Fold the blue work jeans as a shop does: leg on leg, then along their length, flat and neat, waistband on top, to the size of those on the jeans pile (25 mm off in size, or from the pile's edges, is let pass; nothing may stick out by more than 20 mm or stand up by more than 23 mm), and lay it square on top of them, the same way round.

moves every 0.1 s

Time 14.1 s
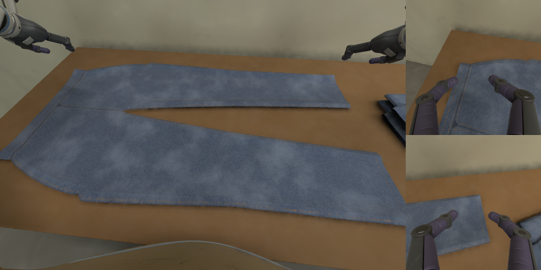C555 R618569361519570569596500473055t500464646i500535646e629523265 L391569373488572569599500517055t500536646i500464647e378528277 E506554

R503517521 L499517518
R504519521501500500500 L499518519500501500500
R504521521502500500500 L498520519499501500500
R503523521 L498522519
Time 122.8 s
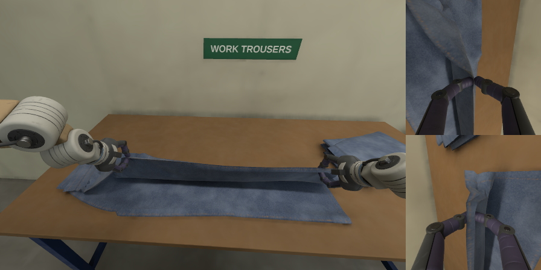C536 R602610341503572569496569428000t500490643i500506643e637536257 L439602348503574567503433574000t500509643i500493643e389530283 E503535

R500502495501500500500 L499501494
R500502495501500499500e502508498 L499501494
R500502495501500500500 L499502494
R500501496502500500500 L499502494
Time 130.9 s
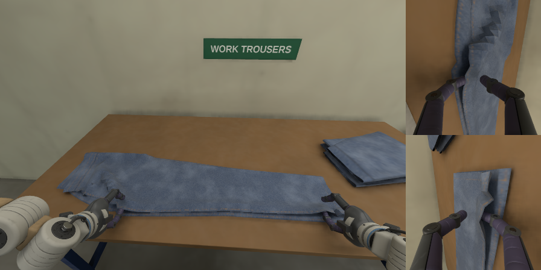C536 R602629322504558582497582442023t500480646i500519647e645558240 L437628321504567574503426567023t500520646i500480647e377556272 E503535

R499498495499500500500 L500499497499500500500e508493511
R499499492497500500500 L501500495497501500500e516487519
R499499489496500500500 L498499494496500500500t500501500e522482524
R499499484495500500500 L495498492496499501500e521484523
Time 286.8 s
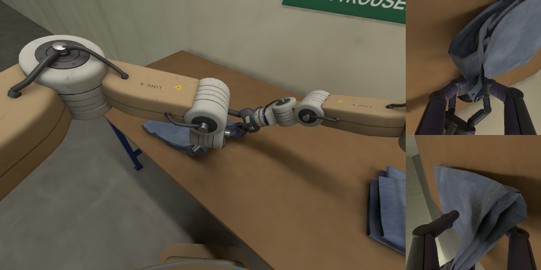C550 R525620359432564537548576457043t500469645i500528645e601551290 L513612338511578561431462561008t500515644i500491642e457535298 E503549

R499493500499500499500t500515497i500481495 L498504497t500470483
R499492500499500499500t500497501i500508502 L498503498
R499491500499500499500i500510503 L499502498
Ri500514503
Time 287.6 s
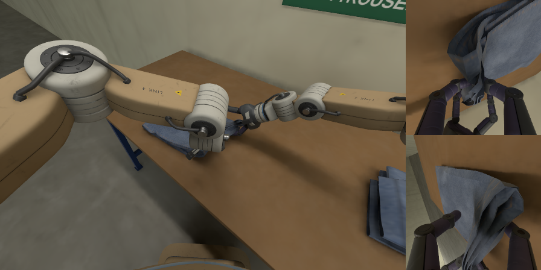C550 R524617360434566536550574456050t500470646i500536648e600548291 L513615338511578561431462561008t500515644i500491642e457537299 E503549

Ri500496499
Ri500495499
Rt500501500i500495499
R500499498501500501500t500500501i500499499
R501500498t500508499i500488498
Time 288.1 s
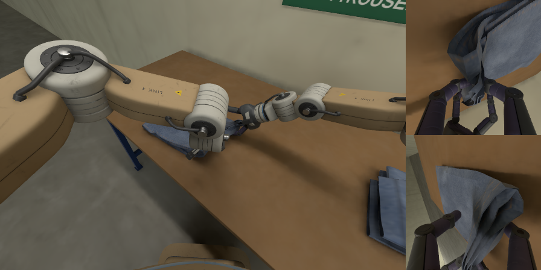C550 R525618360433565536550575456046t500470646i500533647e601548290 L513615338511578561431462561008t500515644i500491642e457537299 E503549

Rt500503500i500495500
R500499498t500504500i500496500
R500498498i500496501
R501498498t500505499i500492498
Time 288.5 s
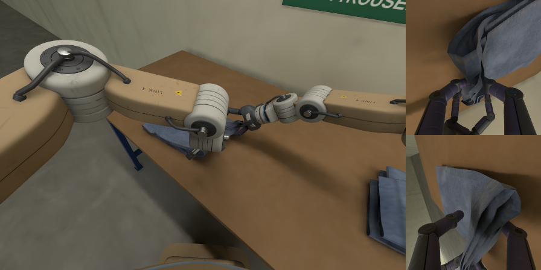C550 R525618359433565536549575456037t500475646i500528647e601549290 L513615338511578561431462561008t500515644i500491642e457537299 E503549

Rt500516495i500475492
Rt500504499i500493498
Rt500510497i500483495
Rt500498501i500501501
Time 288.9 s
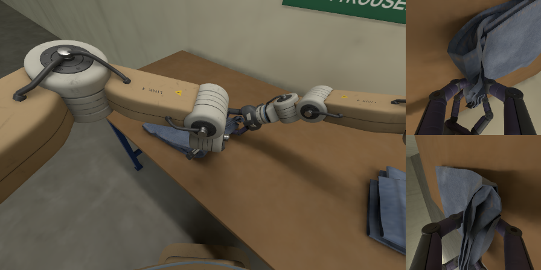C550 R525618359433565536549575456017t500484644i500517644e602549290 L513615338511578561431462561008t500515644i500491642e457537299 E503549

Rt500503500i500493499
Rt500505499i500491497
Rt500507498i500489496
R500499498t500511496i500482493
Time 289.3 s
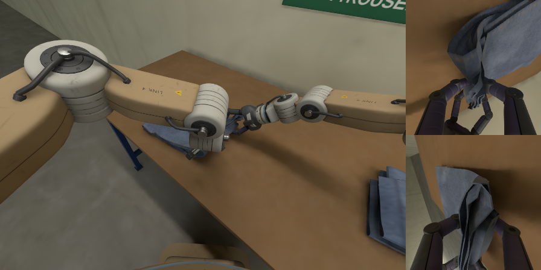C550 R525618359433565536549575456014t500485644i500515645e602549290 L513615338511578561431462561008t500515644i500491642e457537299 E503549

Rt500512495i500480492
Rt500521490i500469483
R501498499t500526486i500463477
R501498498t500528484i500460473
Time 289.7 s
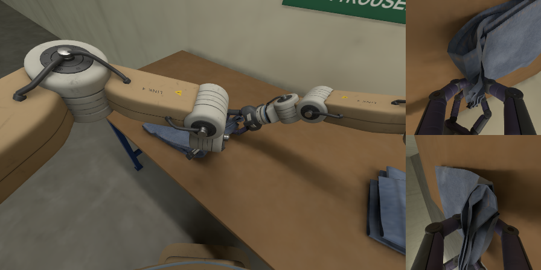C550 R526618359433565536549575456009t500488644i500513644e602549290 L513615338511578561431462561008t500515644i500491642e457537299 E503549

Rt500528483i500459472
R500499498
hold
hold
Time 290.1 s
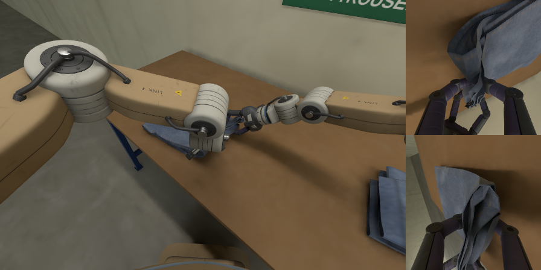C550 R526619359433565536549575456008t500489644i500513644e602549290 L513615338511578561431462561008t500515644i500491642e457537299 E503549

R500498499
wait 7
R499495499499500499500 L498498499
R498492500 L497496500
R497489501498500498500 L497495500
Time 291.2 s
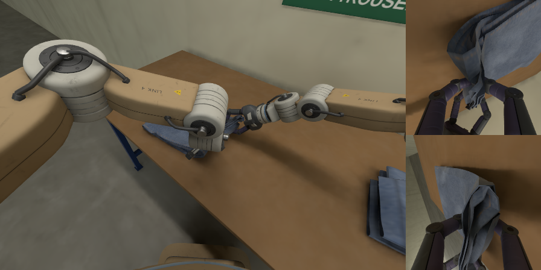C550 R526618359433566536550575456008t500489644i500513644e602548290 L513614338511578561431462561008t500515644i500491642e457537299 E503549

R496488501498500497500 L497495500
R496487501498500497500 L496495501
R496487501497500497500 L496494501
R496486501497500497500 L497494501499500499500
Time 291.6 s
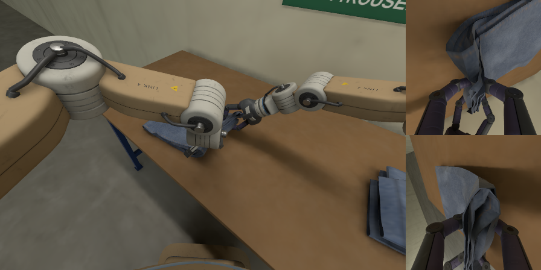C550 R525613360436570533553570453007t500489643i500513645e598544292 L511612339511578561431462561008t500515644i500491642e456535299 E503549

R495486501497500497500i500458471 L497494501
R496487501497500496500 L497495500
R496488501498500497500 L497496500
R497489500498500498500 L497496500
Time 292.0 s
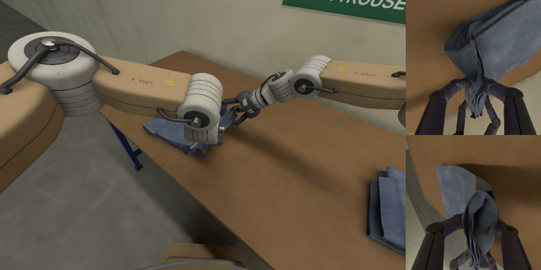C550 R523609361440574530556566450007t500489643i500513645e594539293 L511611340512579561431463562007t500515644i500491642e454534299 E503549

R498491500499500498500t500528483i500458470 L497496500
L498497499499500499500
L499497497497500497500t500472485i500534479
R501497499 L499498497t500478489i500527485
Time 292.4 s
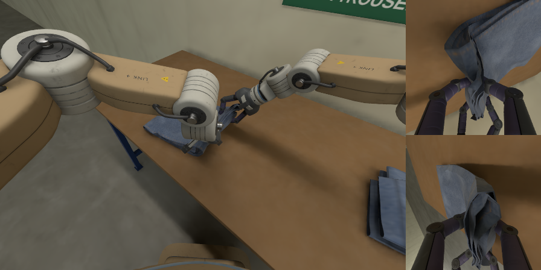C550 R522607361441575529557564449007t500490643i500513645e592537293 L510610340513579560430465562007t500515644i500491642e452534300 E503549

L499499497498500498500t500481491i500523489
L500500497t500486494i500516493
L500501497t500499499i500499500
L500501497t500508501i500488503
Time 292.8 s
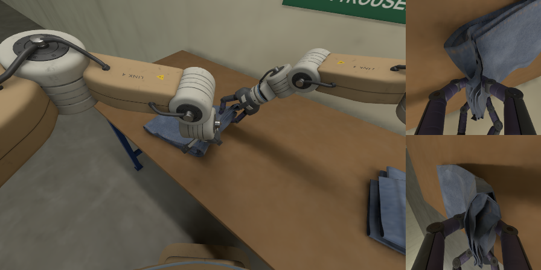C550 R522607361441575529557564449007t500490643i500513645e592537293 L511610339515580558429468563011t500517645i500489643e451534300 E503549

L500500496t500508501i500487503
L500500497t500511501i500484502
L501501497i500487501
L501501497t500507500i500486500
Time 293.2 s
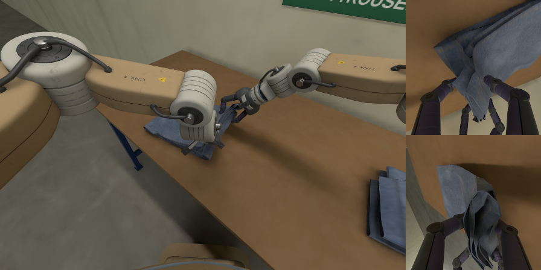C550 R522607362441575529557564449007t500490643i500513645e592537293 L511611338515580557429468563040t500528646i500471647e452535300 E503549

L501500497501500501500t500505500i500492500
L501501497t500505500i500497500
L500501497501500501500t500507500i500497500
L500501497501500501500
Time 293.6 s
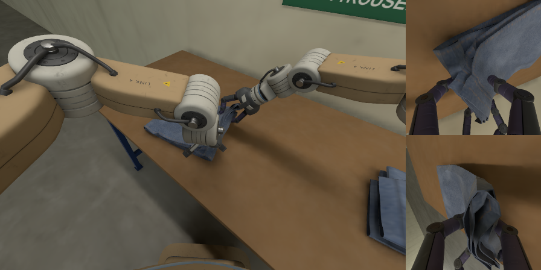C550 R522607362441575529557564449007t500490643i500513645e592537293 L512612337514580558430466563055t500535646i500464647e453535300 E503549

L500502497501500501500t500506500i500495500
L500502497502500501500t500504500
L500502497502500502500t500505500i500495500
L500503498t500505500i500496500
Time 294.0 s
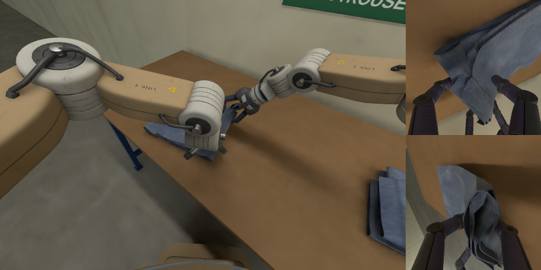C550 R522607362441575529557564449007t500490643i500513645e592537293 L512614337512579560431463562066t500542646i500459647e456536299 E503549

L500503498502500502500t500505500i500495500
L500503497502500502500t500505500i500495500
L499504497502500502500t500505500i500494500
L499504498502500502500t500505500i500495500
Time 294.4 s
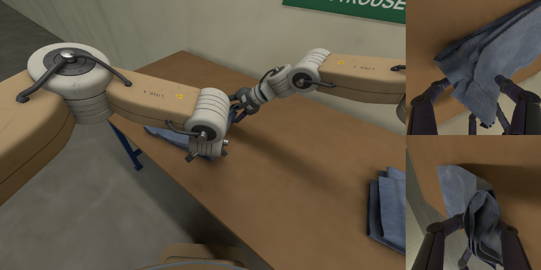C550 R522607362441575529557564449007t500490643i500513645e592537293 L512616336510578562432460561078t500548646i500453647e458538298 E503549

L499504498503500502500t500505500i500495500
L499505498503500503500t500504500i500495500
L499504498502500503500
L499502498i500498500
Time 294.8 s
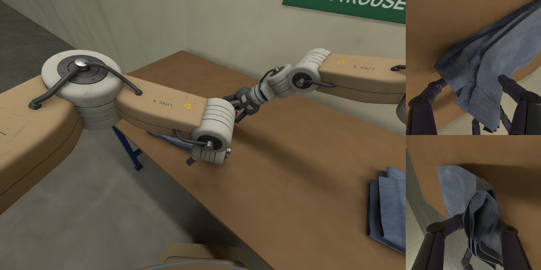C550 R522607362441575529557564449007t500490643i500513645e592537293 L512618336507576565434455560089t500553646i500447647e461540297 E503549

hold
hold
hold
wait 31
L498501500502500501500t500501500i500499500
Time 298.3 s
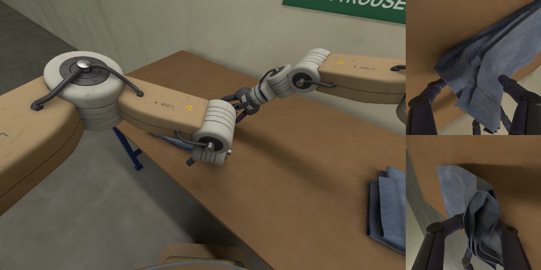C550 R522607362441575529557564449007t500490643i500513645e592537293 L512619336507576565434455560090t500553646i500447647e462540297 E503549

L498504501504499503500
L498505501504499503500t500501500
L497503501503500503500
L497502501502500502500
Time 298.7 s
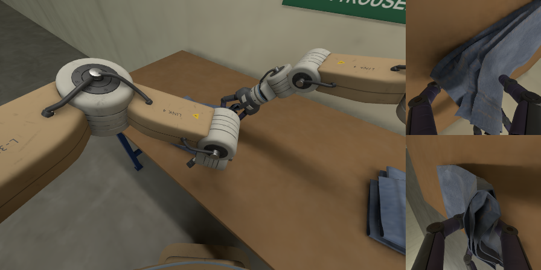C550 R522607362441575529557564449007t500490643i500513645e592537293 L511621337503573568435450557091t500554646i500446647e465542296 E503549

L496502501502500502500t500499500
L496502502t500491500i500512500
L496500502t500495500i500504500
L495500502t500499500
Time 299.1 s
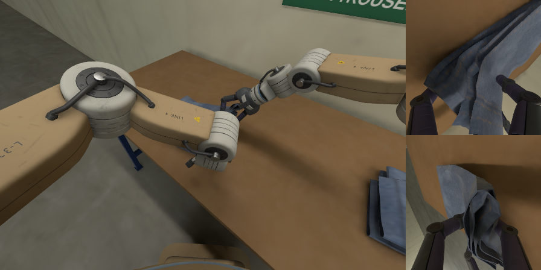C550 R522607362441575529557564449007t500490643i500513645e592537293 L510622339502572570436447556079t500548646i500453647e465543296 E503549

L495500502501500501500t500491500i500515499
L496500502t500499500i500503500
L496500502501500501500t500499500i500502500
L496499502502500502500t500500499
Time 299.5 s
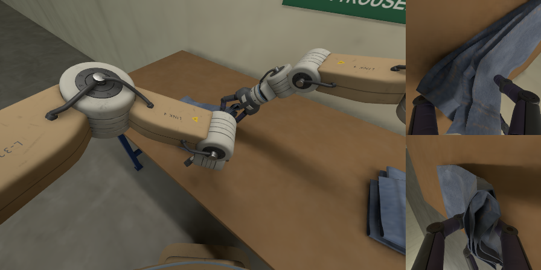C550 R522607362441575529557565449007t500490643i500513645e592537293 L508623340501571570437445556072t500546646i500458647e464544296 E503549

L497499501502500502500t500498500i500502500
L497499500502500502500t500496500e500506500
L497498500502500502500t500492500i500513499e499508500
L498497500t500480497i500529494
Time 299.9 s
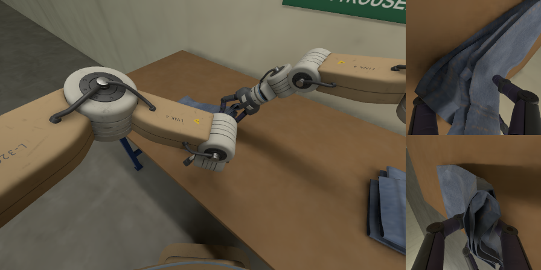C550 R522607362441575529557564449007t500490643i500513645e592537293 L508623341498569572439442554064t500541646i500461647e465545296 E503549

L498496499t500495500i500505500
L498496499t500498500i500501500
L499496499500500499500t500501501i500492502
L500496498i500496502
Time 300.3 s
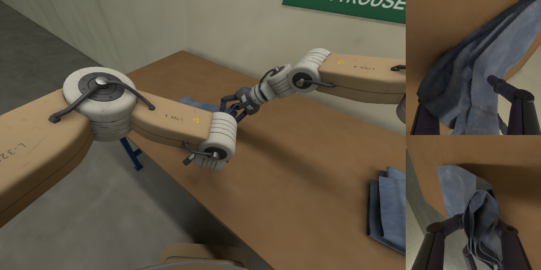C550 R522607362441575529557564449007t500490643i500513645e592537293 L507622341499569573439442554046t500533646i500470646e464545296 E503549

L500496498499500499500t500496500i500501501
L500497498i500506499
L500497498t500488497i500521494
L501497497t500496501i500505500
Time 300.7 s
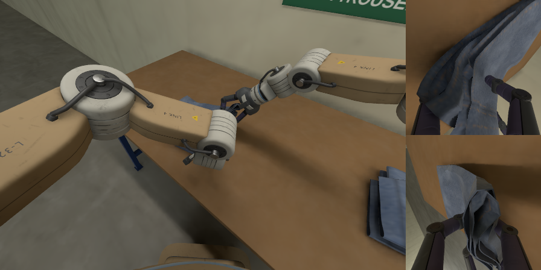C550 R522607362441575529557564449007t500490643i500513645e592537293 L508621341499570572439443554035t500527645i500475645e464544296 E503549

L501497497500500499500t500497501i500502501
L500497497
Lt500487495i500520493
L500498497499500500500t500474489i500538481
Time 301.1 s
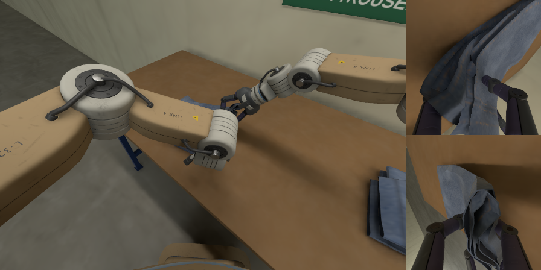C550 R522607362441575529557564449007t500490643i500513645e592537293 L508620340500570572438443554023t500521645i500481645e464544296 E503549

L501498497t500468483i500545471
L501497497i500536476
Lt500473485i500535477
L500498497t500473485
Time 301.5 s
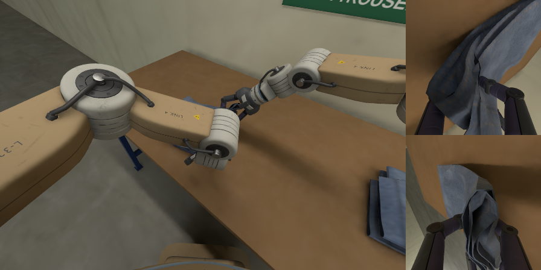C550 R522607361441575529557564449007t500490643i500513645e592537293 L509620340500570571438444555007t500515643i500491642e465544296 E503549

R499498498 L501498497501500500500i500536476
hold
Lt500472485
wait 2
Lt500472484i500537475
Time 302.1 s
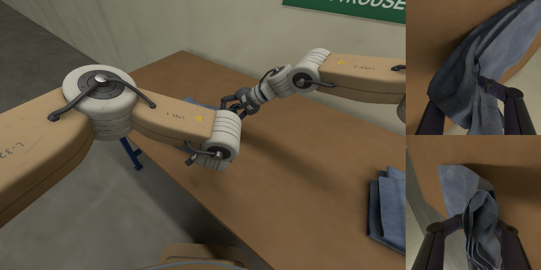C550 R522607361441575529557564449007t500490643i500513645e592537293 L509620339500570572438443555007t500514644i500491643e465544295 E503549

hold
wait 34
R499496499 L498494499499500499500
R499495499500501500500 L496490500e495489503
R499494499e496496501 L495487501498499499500e496486502
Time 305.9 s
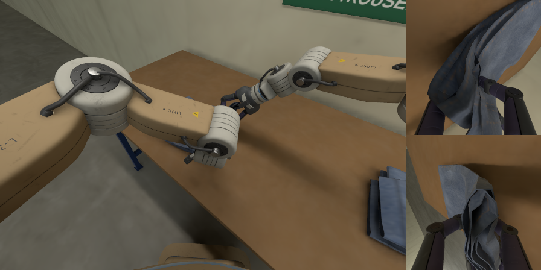C550 R522606361441575529557564449007t500490643i500513645e592537293 L509618340500571571438445555007t500514644i500491643e464542296 E503549

R499494500 L495485501497499498500e492484503
R498493500501500500500 L495484501497500498500e492480503
R498492499502501500500 L495483501497500498500i500537474e493477501
R499491499 L495481501497499498500e493478500
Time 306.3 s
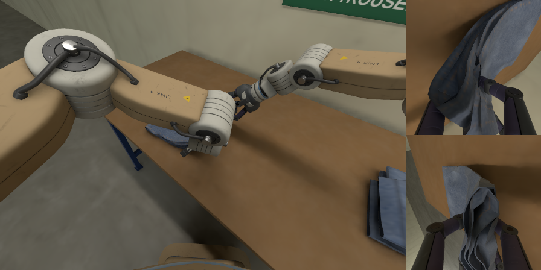C550 R522604362442575531556565449007t500490643i500513645e592535293 L507612341502574567436449557007t500514644i500491643e461533297 E503549

R499491499501501499500 L495481501497499498500e491480500
R499489499 L496480501497499497500e488483501
R499489499501501500500 L496480500496499497500e488485501
R500489499502501500500 L496480501496500498500e490482499
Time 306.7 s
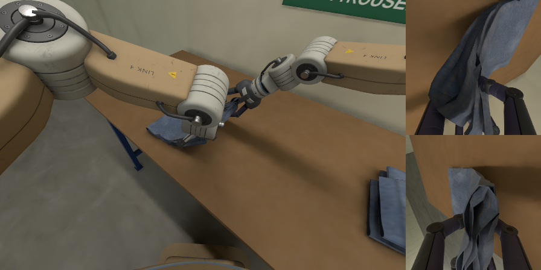C550 R522600363442575533556565449007t500490643i500513645e592532293 L505604342504577563433455559007t500514644i500491643e457525297 E503549

R500488499 L498480500497500498500e492480497
R500488499 L497480500497499497500e491484498
R500488499501501500500 L497480500497499497500
R499488499 L498482500497500498500
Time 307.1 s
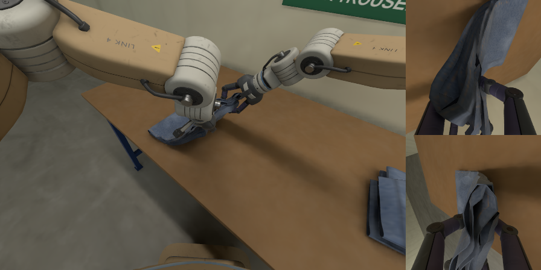C550 R522595363443574534556566449007t500490643i500513645e593530292 L504597342506580559431460561007t500514644i500491643e453518296 E503549

R499487499502501499500 L498484499497500498500
R500488499 L498485499497499498500
R500489499 L498485499498499498500t500472484
R500490499501500500500 L499487499498500498500
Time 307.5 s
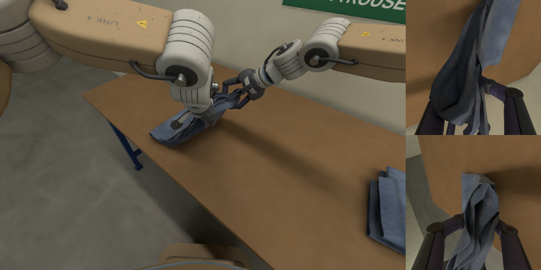C550 R523591363443574536556566450007t500490643i500513645e594527291 L504591342508582556430465562007t500514644i500490643e450514295 E503549

R499491499 L499489499
R499494498
hold
hold
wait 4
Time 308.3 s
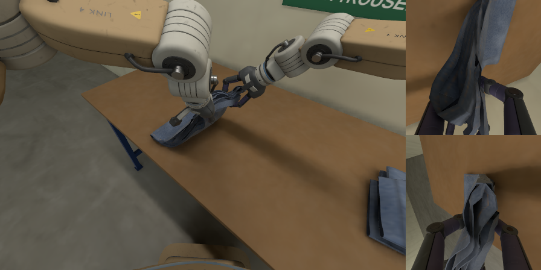C550 R523589363443574536556567450007t500490643i500513645e594526291 L504590342509583555430466562007t500514644i500490643e449513295 E503549

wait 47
R499496499 L499495498
R499491499e497498501 L499490498e499500502
R500484498e498492501 L499484498e499497504
R500479498e497486501 L499478498e499491504
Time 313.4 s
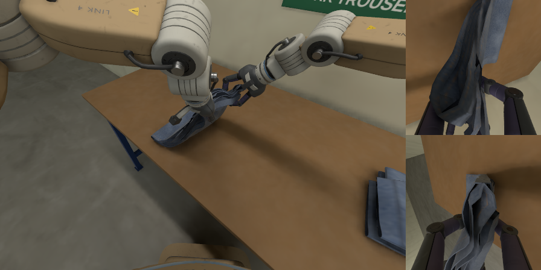C550 R523588363443574536556567450007t500490643i500513645e594526291 L504589343509583555430466562007t500514644i500491643e448515296 E503549

R499474499e496482501 L499473498e499487503
R499471499e496480500 L499470498e499485501
R499477498e496483500 L499476498e500487501
R500480498e497485501 L499479499e501487501
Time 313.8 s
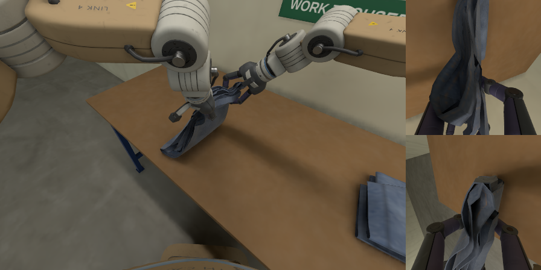C550 R523587364443574536556567450007t500490643i500513645e594526292 L504587343509583555430466562007t500514644i500491643e448516297 E503549

R500479499e497484501 L499479499e501486501
R499480499e497484501 L499479498e500486501
R499479498e496484501 L499479498e500486501
R499479498e497484501 L499479498e501486501
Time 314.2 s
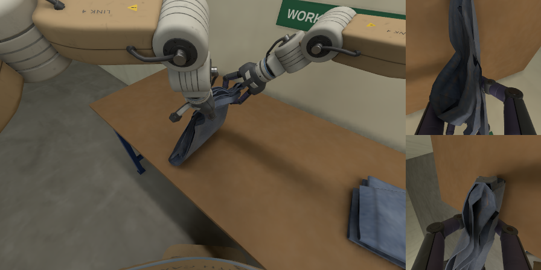C550 R523587365443574536556567450007t500490643i500513645e594528292 L504588344509583555430466562007t500514644i500491643e448519298 E503549

R499479498e497483501 L499478498e501485501
R499479498e496483501 L499477498e501485501
R499479498e496484501 L499478498e501486501
R499479498e496484501 L499479498t500471484e501487501
